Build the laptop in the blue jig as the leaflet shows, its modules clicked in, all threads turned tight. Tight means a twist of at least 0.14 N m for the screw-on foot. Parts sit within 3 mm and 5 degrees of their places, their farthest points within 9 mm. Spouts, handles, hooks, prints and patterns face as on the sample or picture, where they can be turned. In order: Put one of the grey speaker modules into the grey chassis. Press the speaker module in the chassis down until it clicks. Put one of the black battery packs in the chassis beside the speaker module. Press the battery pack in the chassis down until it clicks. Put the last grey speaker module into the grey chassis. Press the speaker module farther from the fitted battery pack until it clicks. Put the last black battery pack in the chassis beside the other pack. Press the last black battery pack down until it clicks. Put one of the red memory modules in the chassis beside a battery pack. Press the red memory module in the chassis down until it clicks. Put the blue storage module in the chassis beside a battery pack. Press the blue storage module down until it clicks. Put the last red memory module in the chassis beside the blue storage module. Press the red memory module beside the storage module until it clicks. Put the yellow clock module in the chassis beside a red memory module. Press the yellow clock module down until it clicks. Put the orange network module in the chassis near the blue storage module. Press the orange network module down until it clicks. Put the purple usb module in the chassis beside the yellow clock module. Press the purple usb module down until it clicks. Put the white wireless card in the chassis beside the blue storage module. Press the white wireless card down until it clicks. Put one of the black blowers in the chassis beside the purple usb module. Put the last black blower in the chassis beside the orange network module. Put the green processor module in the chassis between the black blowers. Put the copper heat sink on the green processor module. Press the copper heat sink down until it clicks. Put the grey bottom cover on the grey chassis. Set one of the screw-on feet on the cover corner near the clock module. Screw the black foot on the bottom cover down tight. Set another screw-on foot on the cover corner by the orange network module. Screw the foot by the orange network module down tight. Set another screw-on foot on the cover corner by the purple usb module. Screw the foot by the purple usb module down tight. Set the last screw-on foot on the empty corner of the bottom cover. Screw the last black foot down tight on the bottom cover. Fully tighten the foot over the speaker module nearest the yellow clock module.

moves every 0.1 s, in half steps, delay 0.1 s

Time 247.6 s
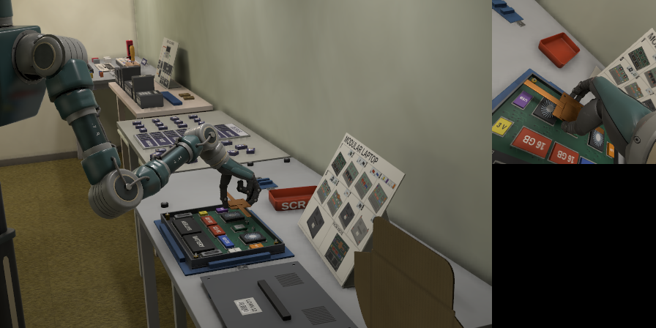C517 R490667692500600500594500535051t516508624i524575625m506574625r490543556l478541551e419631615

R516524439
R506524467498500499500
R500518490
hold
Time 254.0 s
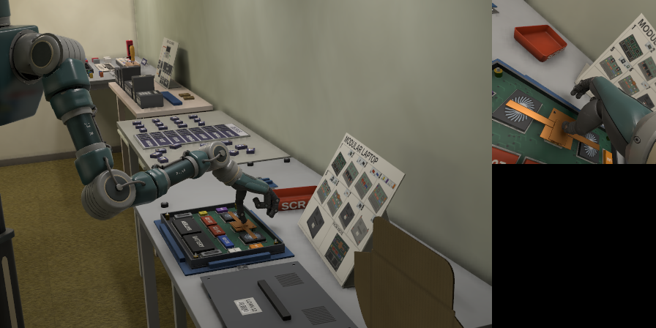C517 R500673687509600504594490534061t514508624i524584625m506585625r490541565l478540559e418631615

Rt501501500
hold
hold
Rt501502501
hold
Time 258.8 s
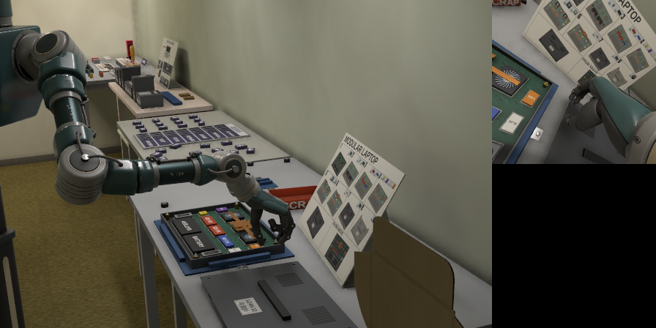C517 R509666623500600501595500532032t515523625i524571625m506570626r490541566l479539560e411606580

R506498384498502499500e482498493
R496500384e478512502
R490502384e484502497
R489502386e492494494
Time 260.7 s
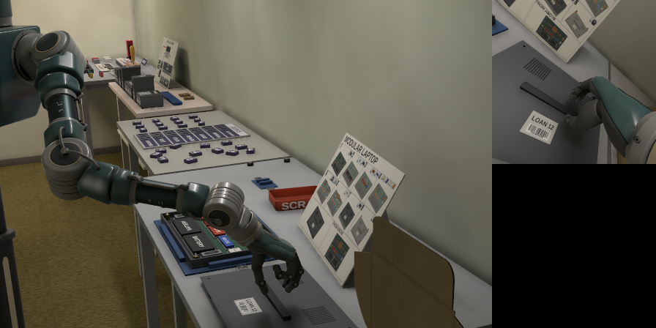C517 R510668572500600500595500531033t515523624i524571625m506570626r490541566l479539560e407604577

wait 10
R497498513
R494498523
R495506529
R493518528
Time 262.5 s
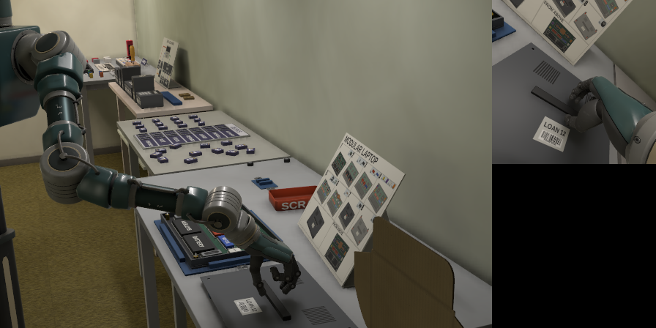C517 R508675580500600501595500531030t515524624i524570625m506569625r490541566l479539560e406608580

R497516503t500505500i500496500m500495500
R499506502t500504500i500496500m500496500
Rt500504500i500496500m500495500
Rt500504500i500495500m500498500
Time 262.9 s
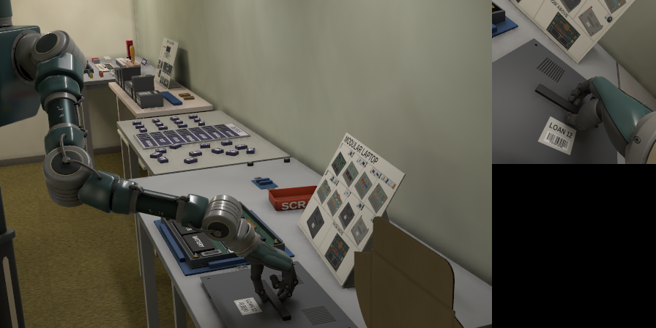C517 R508677580500600501595500531019t515530624i524565625m507563625r490541566l479539560e406609581

R499502504t500505500i500495500m500501500
R497502503t500500499i500495500m500501500
Rt500503499i500499500m500497499
Rt501510497i499496498m499494498r500500499l500500498
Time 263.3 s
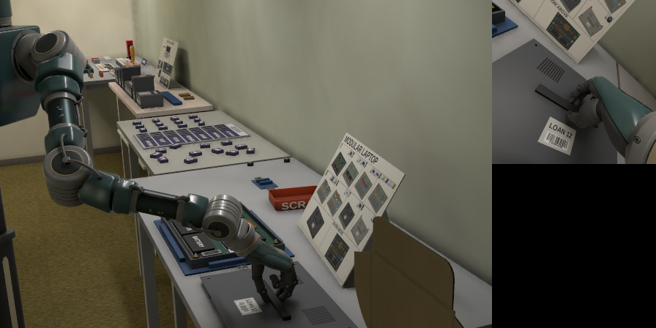C517 R508678580500600501595500531015t515531624i524561626m507561625r490541566l479539560e406609581

Rt502516495i498494497m499491497r500500497
R497496503t502518494i498492497l501500497
R497490503m500492497r500500497l501501497
R497474503t502516495r500500497
R498452506l501500498
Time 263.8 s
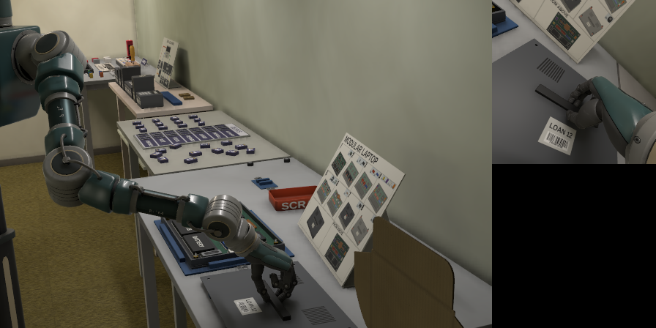C517 R508677580500600501595500531013t515533624i523561625m506561625r490541562l479539556e405608580

R493444525r500500497l500500498
R483450553e477502497
R475464575t501516495r500500497l500500498e471522510
R474476587
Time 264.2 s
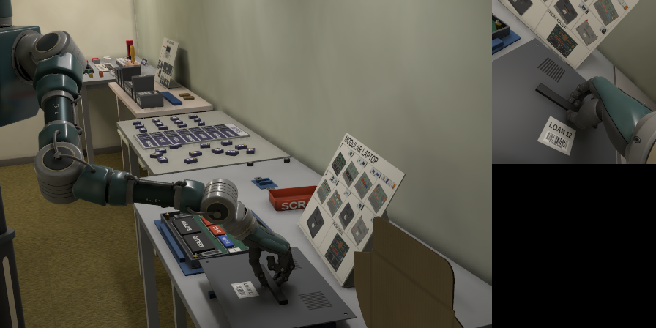C517 R506668586500600500595500531013t515533624i523561625m506561625r490541559l479540554e400608579

R473488591500498500500r499501498l500501498
R472496593
R470498591
R470498591m499491496r500501499l500501499
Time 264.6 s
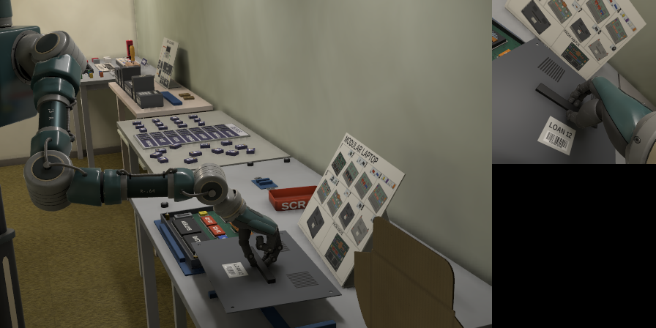C517 R500666604500600500595500531013t515533624i523561625m506561626r490541557l479541552e395612581

R470498591499498502500
R472498593
R470498591
R470498591
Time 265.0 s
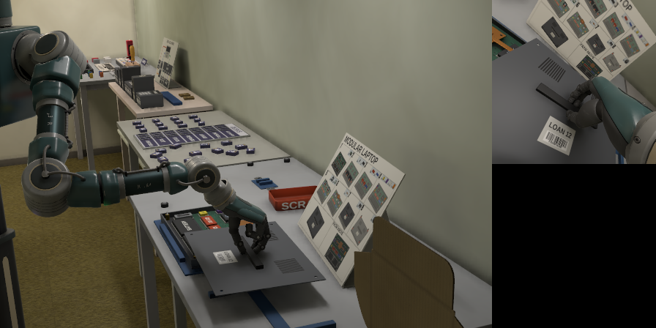C517 R494666622500600500595500532013t515533624i523561625m506561625r490542556l478541551e392618586

R470496591500498500500
R471498590e503524528
R471498590e506522528
R470498591502498501500
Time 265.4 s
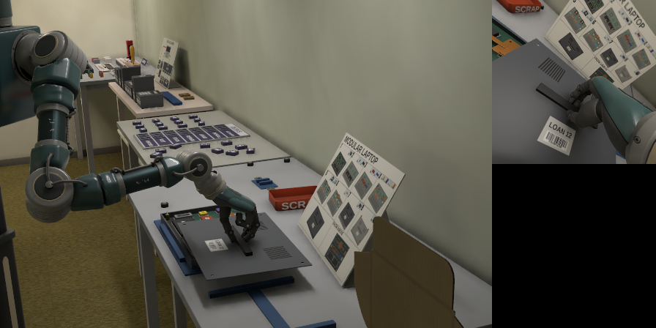C517 R488666639500600500595500533013t515533624i523561625m506561625r490542556l478541551e391623592

R470498591
R470498591500498500500
R468498590
R470496589500498500500
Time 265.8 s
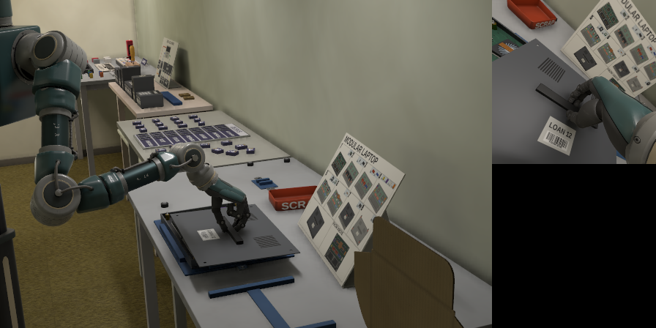C517 R481666657500600500594500533013t515533624i523561625m506561625r490542556l478541551e392630601

R472498583e515520535
R475498572e516516531
R478500559e510516529
R482500547e511512522
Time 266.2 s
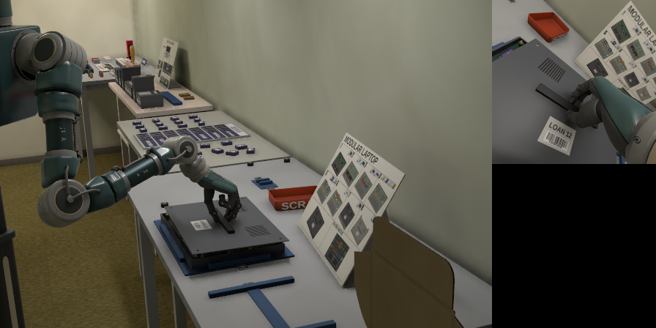C517 R476666673500600500594500534013t515533624i523561625m506561625r490542556l478541551e394634609

R488502534e514504508
R493504518e512500502
R495506509
hold
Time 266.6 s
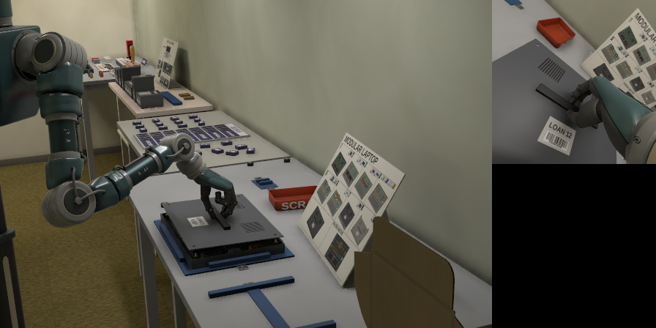C517 R474667679500600500594500534013t515533624i523561625m506560625r490542556l478541551e395634610

Rt500515495r500501499
hold
hold
hold
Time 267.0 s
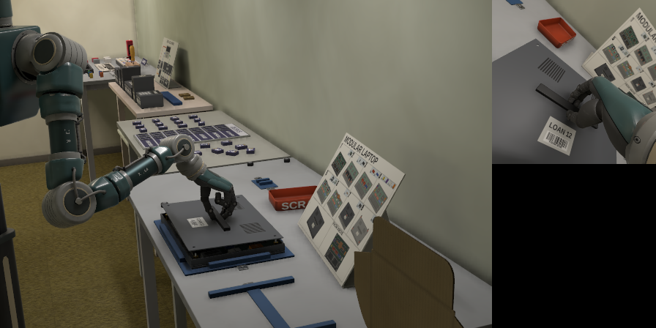C517 R474668679500600500594500534013t515533624i523561625m506561625r490543556l478541551e395634610

R498498499
R497498497
hold
R497498497
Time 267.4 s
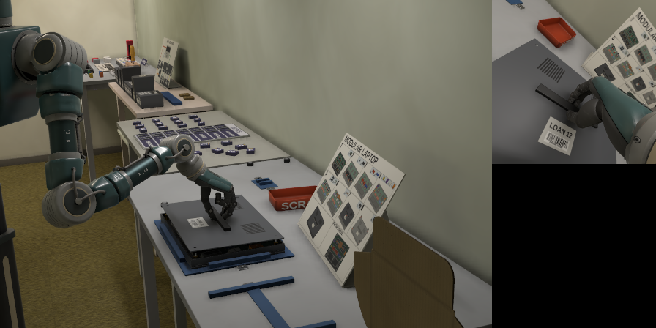C517 R474668679500600500594500534013t514533624i523561625m506561625r490543556l478541551e395634610

hold
hold
hold
hold
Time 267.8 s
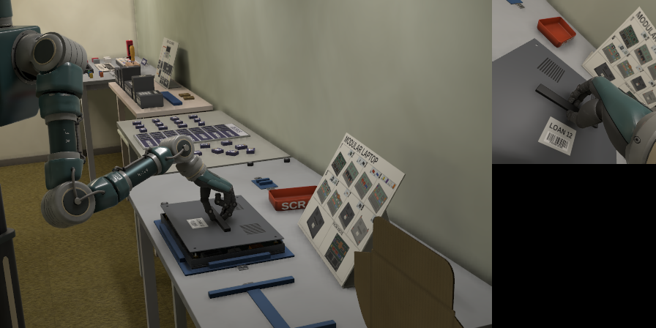C517 R474668678500600500594500534013t514533624i523561625m506561625r490543556l478541551e395634610

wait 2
R497498500500498497500
R496500502499498494500
R495502503499498494500
R496504502e505494491
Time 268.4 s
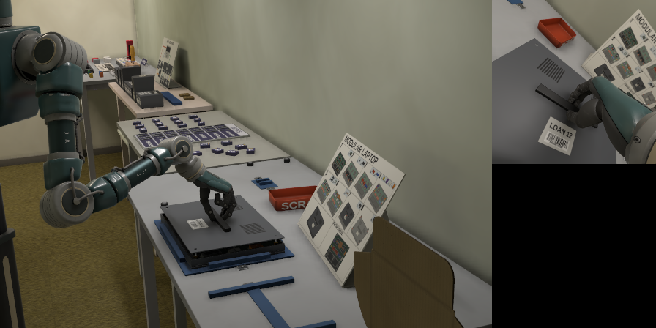C517 R474669679502600500594498535013t514533624i523561625m506561625r490543556l478541551e393634610

R497504500e514490483
R500504500e518488481
R497504500e514492486
R498502499e509496492
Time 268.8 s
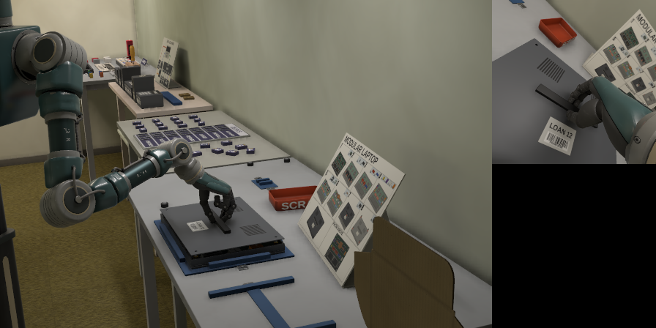C517 R474670679503600500594498535013t514533624i523561625m506561625r490543556l478541551e396632607

R497502500e503498497
R499504502
R497506500
R497506500
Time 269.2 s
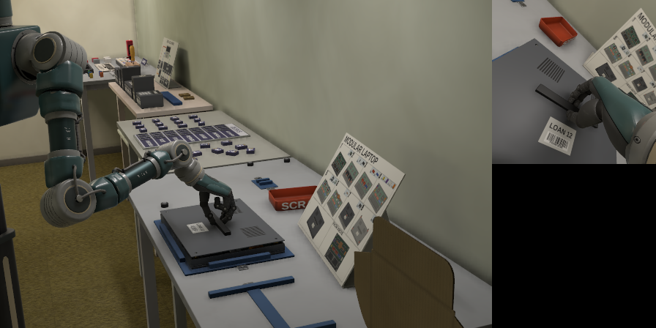C517 R474672679503600500594498535013t514533624i523561625m506561625r490543556l478541551e396632606

R497504500
hold
hold
hold
R497498500t500508498i500496499m500495498
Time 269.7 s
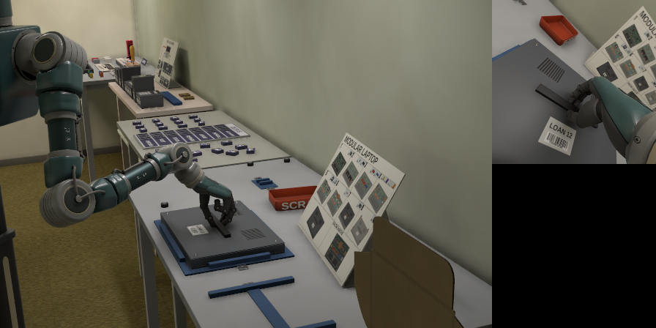C517 R474673679503600500594498535013t514533624i523561625m506561626r490543556l478541551e395632606

Rt500501500i500499500m500499500
Rt500499500i500501500m500501500
Rt500499500i500502500m500502500
Rt500498500i500502500m500502500
Rt500498500i500503500m500503500
Rt500492500i500508500m500509500r500499504l500499501
Rt501492500i500508500l501498505
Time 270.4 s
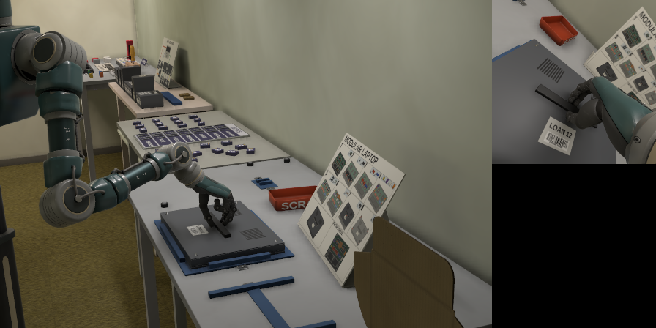C517 R473672679503600500594498535022t514528625i523566625m506566626r490542556l478541551e395632606

Rr500498507l500499504
Rl500499503
Rr500500504l500500502
Rt500499500r500500502
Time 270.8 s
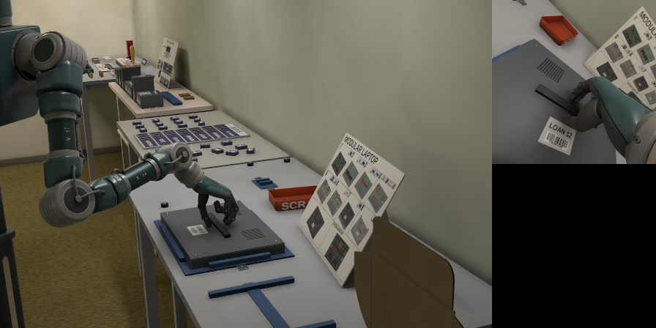C517 R473672679503600500594498535034t515522624i523572625m506572626r490541563l478540556e395632606

Rr500500502l501500502
hold
R499494502r500500502l500500502
R499488502
R500480500
R498474499
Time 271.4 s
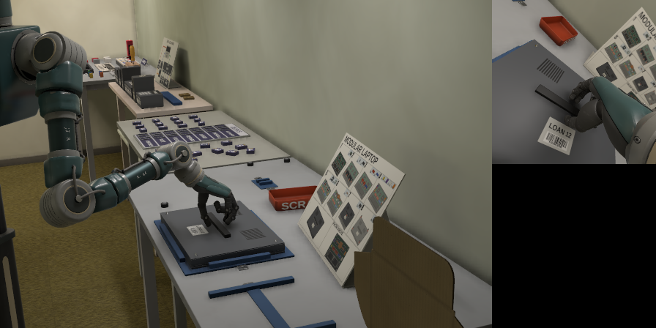C517 R473671679502600500594498535035t515522624i523572625m506572626r490541566l478540559e396632606

R497476500l501499501
hold
hold
hold
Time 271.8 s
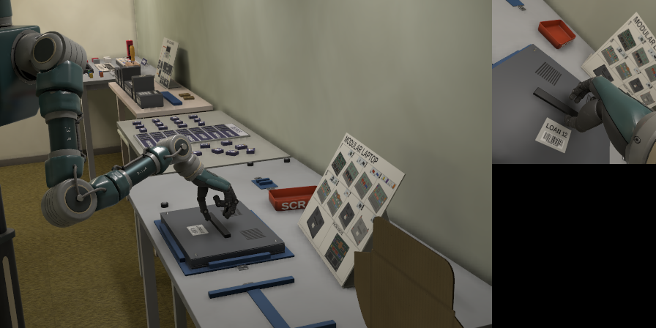C517 R473667679503600500594498535035t515522624i523572625m506572626r490541566l479539560e397632606

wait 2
R495490506t500499500i500502500m500502499
R488480518498494499500
R470478543500482500500i500501500
R454484566500468500500t500499500
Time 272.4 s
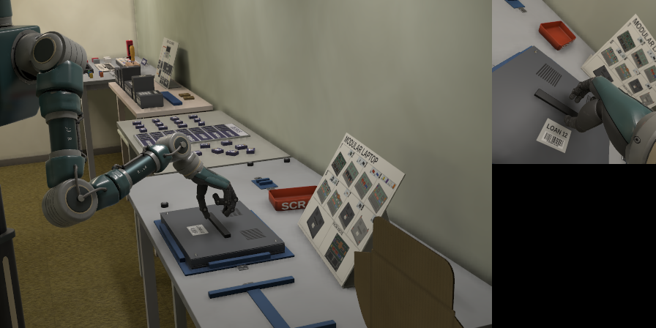C517 R472665681503600500593497538037t515521624i523573625m506573625r490541566l479539560e398632607

R441490586500456500500
R433494595500448500500
R431498598500446503500
R431500598500444503500
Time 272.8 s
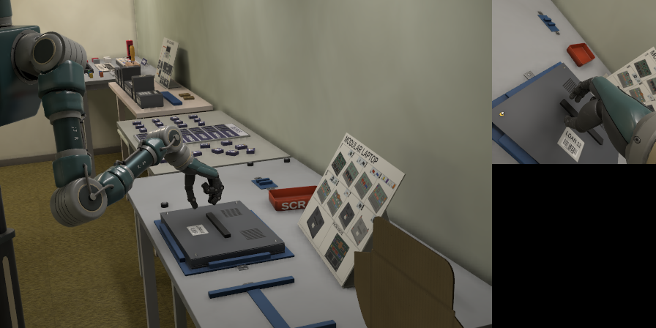C517 R460664698503600500577498564038t515521624i523573625m506574625r490541566l479539560e405633610

R432498600500444503500
R430498600502446501500
R430498600502446501500
R428500602500446503500
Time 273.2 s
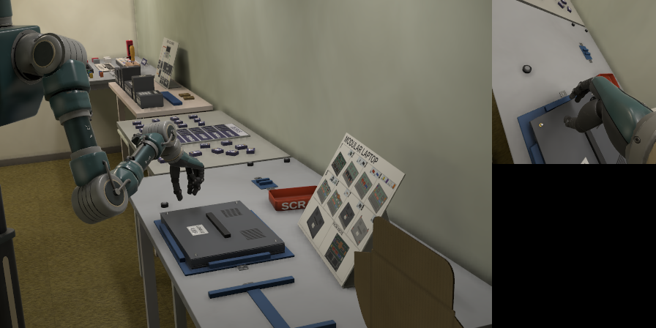C517 R446664717502600500548499588038t515520624i523573625m506574625r490541566l479539560e415634619

R430502600500446503500
R433510595502448501500
R443522580502458501500
R455532559502470501500
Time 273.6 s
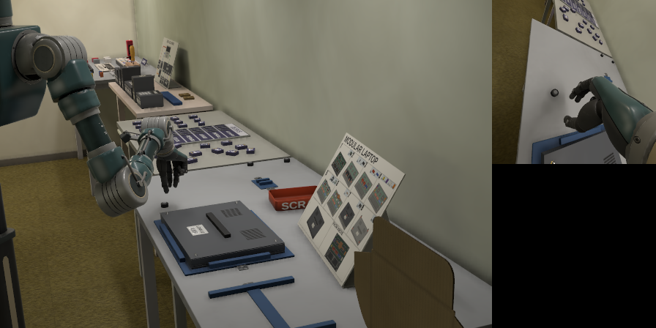C517 R433665736501600500513500599038t515520624i523573625m506574625r490541566l479539560e423635634

R474534533502484501500
R488528511
R497516500
hold
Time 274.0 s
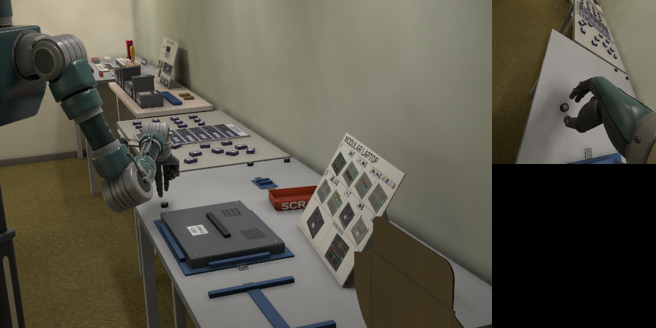C517 R428672742500600500503500600038t515520624i523573625m506574625r490541566l479539560e423635637

hold
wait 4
R499508504
R501518511
R502530514
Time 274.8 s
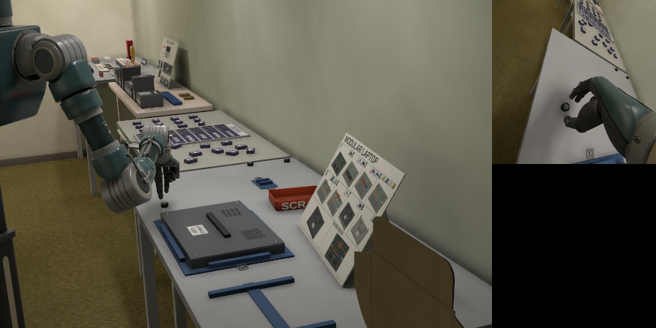C517 R429673743500600500503500600038t515520624i523573625m506574625r490541566l479539560e422635638

R502536514t500503500i500497500m500498500
R499536507t500505500i500495500m500496500
R497528503t500505500i500495500
R497518497t500505500i500495500m500496500
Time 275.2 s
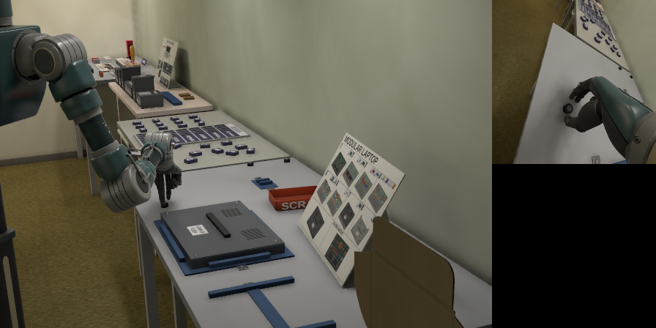C517 R429680745500600500503500600032t515524624i523570625m506571625r490541566l479539560e421636640

Rt500504500i500495500m500496500
Rt500504500i500495500m500496500
Rt500505500i500495500m500496500
Rt500505500i500495500m500496500
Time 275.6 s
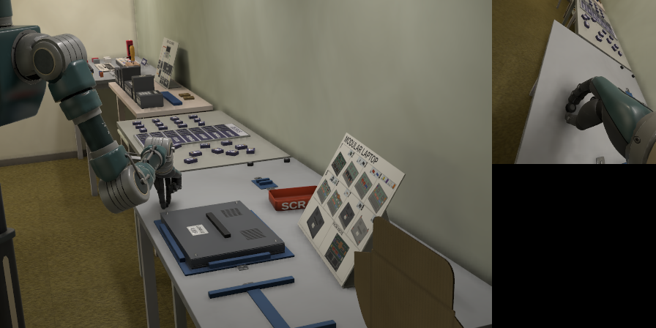C517 R429682745500600500503500600022t515528625i523564625m506566625r490541566l479539560e421636639

Rt500505500i500495500m500496501
Rt500500499i500499500m500496501
Rt500500499m500495500
Rt500506499i500496499m500499499
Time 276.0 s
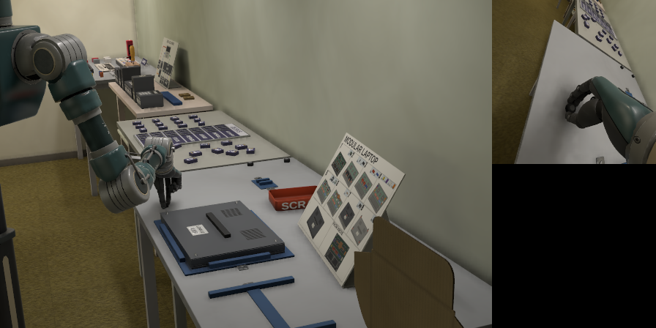C517 R429682745500600500503500600018t515528625i524562626m506562626r490541566l479539560e421636639

Rt501511498i499494498m500498498r500500498l500501498
Rt501512498r500500497l500500497
Rl501500497
Rm500497499r500500497l501500497
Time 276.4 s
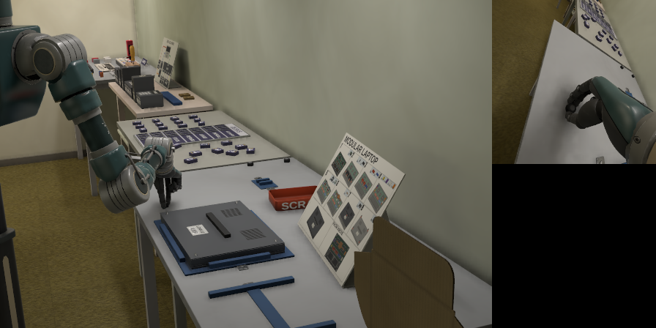C517 R429682745500600500503500600017t515530625i524561626m506562625r490541564l479539558e421636639

Rr500500497
hold
Rr500500497l500500498
R497498500i499494498l500500498
R497488500r500500497
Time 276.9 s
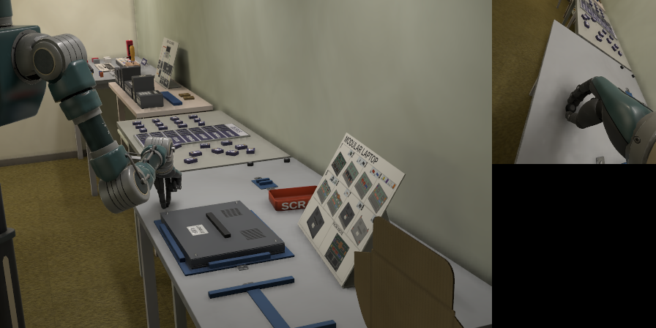C517 R429682745500600500503500600016t515530625i524561626m506563625r491540560l479539554e421636639

R497470500t501511497m500496498l500501498
R500444500r499501498
R500426497500496500500
R501430486500480500500r499501499l500501499
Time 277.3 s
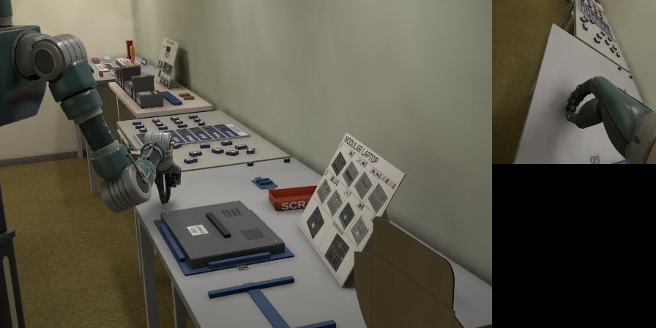C517 R429674745500600500503500600016t515530625i524561625m506563625r490541558l479540552e423635640

R505448471500460500500t502511497i499493498r500501499
R508468458500448500500t502512497m500495499l500501499
R509480453502442501500r500501499
R507490449502440501500r500501499e557458471
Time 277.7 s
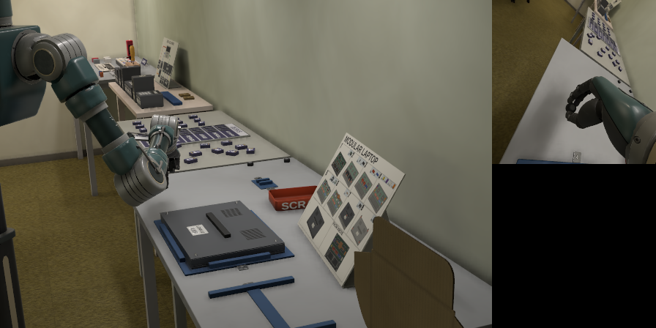C517 R431665739501600500476500597016t515531625i524561626m506563625r490542557l478541551e436627635

R509494451500440500500m500495498e547460476
R507496449500440500500
R509496451500440500500
R509500448500440500500
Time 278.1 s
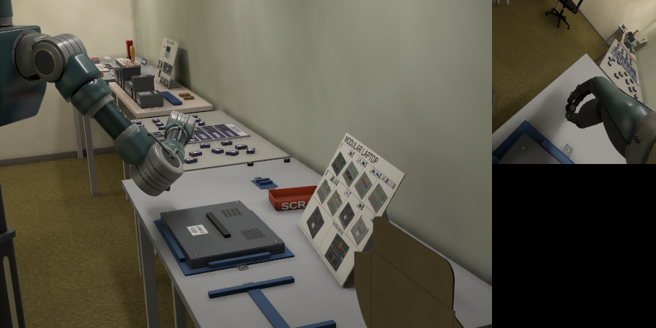C517 R433664729500600500438500579016t515531625i524561626m506562625r490543556l478541551e445620631

R509500448500440500500
R509502448500442500500
R509506451500442500500
R508514452500442500500
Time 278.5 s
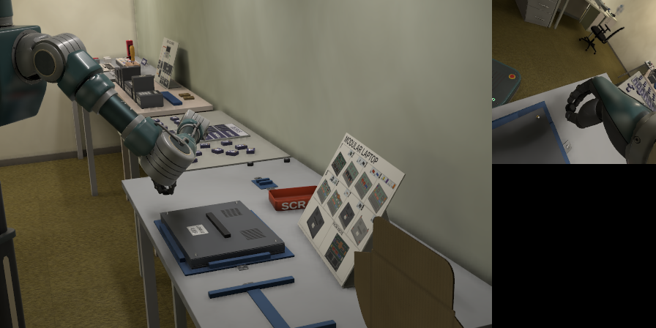C517 R435664718500600500412500547016t515531625i524561626m506562625r490543556l478541551e450614630

R507518457500446500500
R504522470500464500500
R500524484498484499500
R497516495
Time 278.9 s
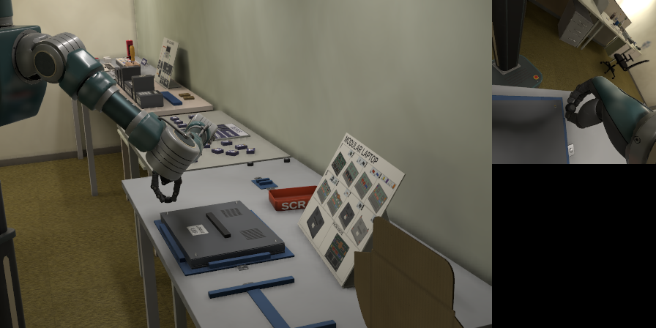C517 R437668711500600500402500518016t515531625i524561626m506562625r490543556l478541551e452613631

hold
hold
hold
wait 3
R496506486
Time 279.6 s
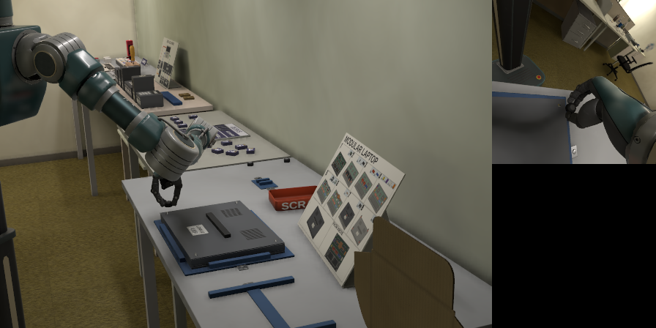C517 R437669711500600500402500518016t515531625i524561626m506562625r490543556l478541551e452613631

R494510475
R494512469
R495508478
R494504488
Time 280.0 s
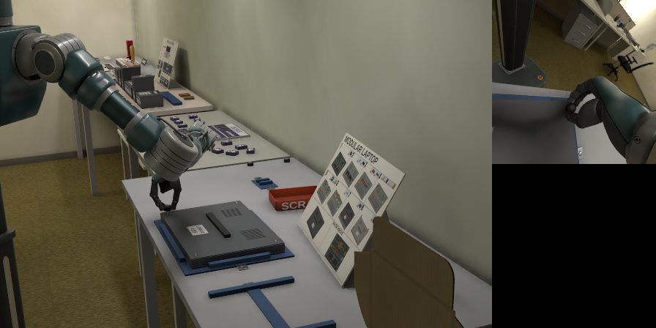C517 R437672706500600500402500518016t515531625i524561626m506562625r490543556l478541551e451612627

hold
hold
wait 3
R498502499
R497506500
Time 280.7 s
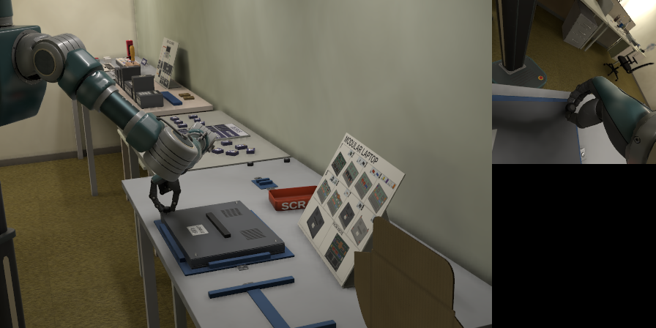C517 R436672706500600500402500518016t515531625i524561626m506562625r490543556l478541551e451612626

R497508500
R497506500
R497504500
hold
hold
